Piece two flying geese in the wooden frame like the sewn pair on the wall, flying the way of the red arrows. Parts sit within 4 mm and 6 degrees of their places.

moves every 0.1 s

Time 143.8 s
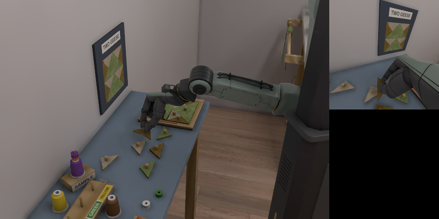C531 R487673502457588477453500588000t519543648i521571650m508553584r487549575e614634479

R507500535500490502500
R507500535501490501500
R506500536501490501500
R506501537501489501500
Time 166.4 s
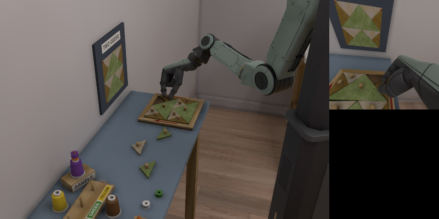C531 R506683574475589462419502558000t519543649i521571651m508553584r487550574e588631506

hold
Rt500499500i500501500
Rt500499500i500502500
Rt500495500i499505500
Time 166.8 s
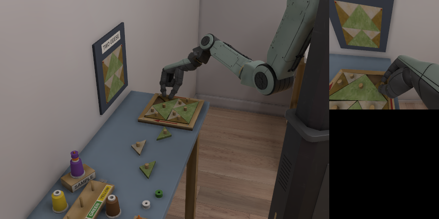C531 R506683574475589462419502558003t519541649i521573650m508553584r487550574e588631506

Rt500494500m500500503r500499503
Rm500499504r500499504
Ri500501500m500499504r500499504
Rm500500503r500500503
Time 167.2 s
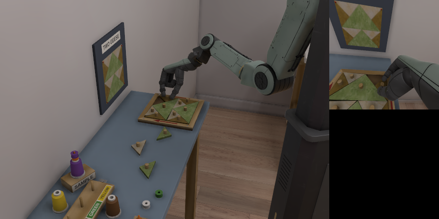C531 R506683574475589462419502558009t519536649i521577650m508552588r487548578e588631506

hold
R500497500
R500492500
R499487497500498500500
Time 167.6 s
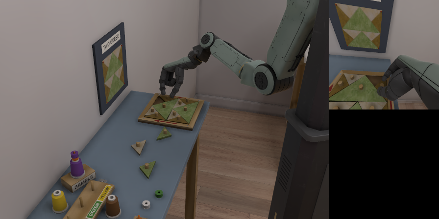C531 R506681574475589462419502558010t519536649i521577650m508552589r487549579e588631506

R497483493500496500500
R493485485500491500500
R489493474500484500500
R485498463499478500500
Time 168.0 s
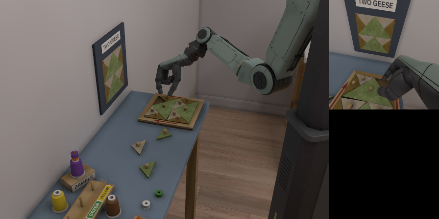C531 R503676565483589459409502542010t519536649i521577650m508552589r487549579e587631506

R481500456499473500500
R479499451500470500500
R478499448500469500500
R478500446499469500500
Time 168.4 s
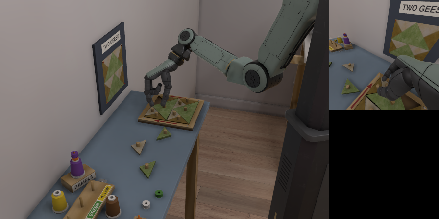C531 R494675543503590456400503498010t519536649i521577650m508552589r487549579e580629508

R478500446499468500500
R478500446499468500500
R478499445499469500500
R479500446499470500500
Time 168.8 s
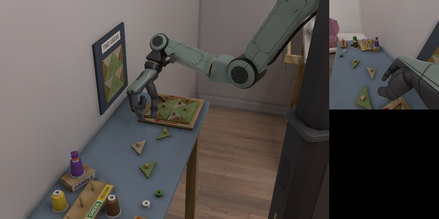C531 R486675519524589462413503451010t519536649i521577650m508552589r487549579e567625508

R480501447499470500500
R482504451499473500500
R485509459500477501500
R490510471500484501500
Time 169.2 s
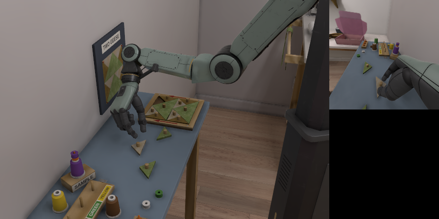C531 R479678500537589474438503422010t519536649i521577650m508552589r487549579e552619505

R494508483499491500500
R497505492499496500500
hold
R500500500500500501500
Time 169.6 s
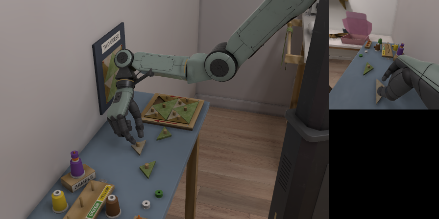C531 R478680496539589476443503418010t519536649i521577650m508552589r487549579e548617504

R500500500
hold
R500504500
R500511500
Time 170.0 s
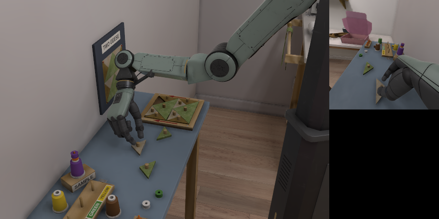C531 R478682496538589476443502418010t519536649i521577650m508552589r487549579e548617504

R500513500
R500509500
R500505500
hold
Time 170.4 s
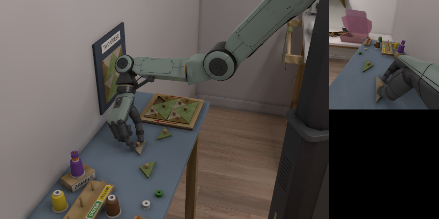C531 R478685496538589476443502418010t519536649i521577650m508552589r487549579e547616505

hold
hold
Rt500505500i500495500
Rt500507500i500494500
Ri501493500
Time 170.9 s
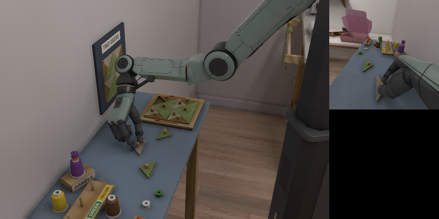C531 R478685496538589476443502418002t519541649i521572651m508552589r487549579e547616505

Rt500503499i500497499
Rt500504499i501495499m500500498r500500498
Rm500500497r500500497
R501497500t500504499m500500496r500500497
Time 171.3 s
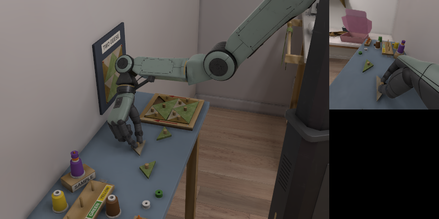C531 R478685496538589476443502418000t519542649i522570651m508553587r487549577e547616505

R501492500m500500497r500500497
R500486500m500500498
R500481499
R500483499
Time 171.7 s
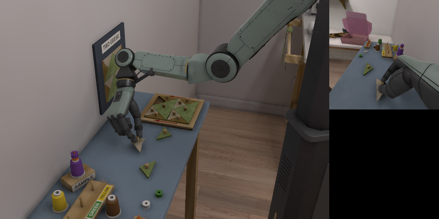C531 R478679496538589476443502418000t519542649i522570651m508553584r487549575e549617504

hold
R500499500
hold
hold
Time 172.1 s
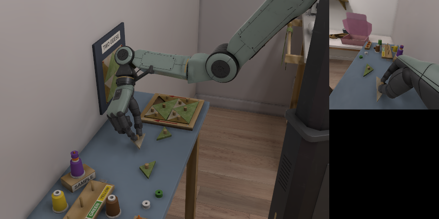C531 R478678496538589476443502418000t519542649i522570651m508553584r487549575e549618504

R501495502500502500500
R502490505500506500500
R504490511500512500500
R505491518500519500500
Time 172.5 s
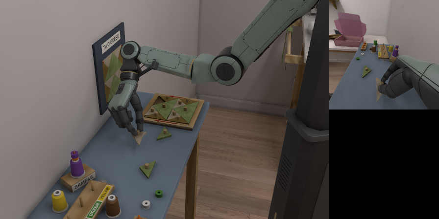C531 R479674500534589471432503427000t519542649i522570651m508553584r487549575e553620504

R507495523500526500500
R509498526499530500500
R510500528499532500500
R509501528500534499500
